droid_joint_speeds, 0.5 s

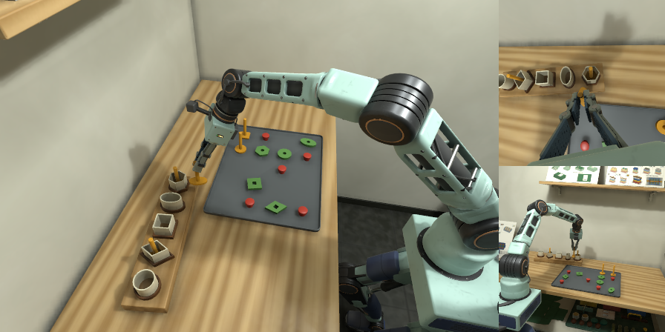R joints -6 43 -37 74 -130 -57 -60, 714 -114 989, 42 15 -90, 32 -95 -1, 11. Torso joints 302. Base. Camera 454 461 1606, 13 -69 -71, -98 -20 1

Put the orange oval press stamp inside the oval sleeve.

[-0.26, 0.06, -0.10, -0.11, -0.08, 0.05, 0.46, 1.00, 0.000, 0.000, 0.000, 0.000]
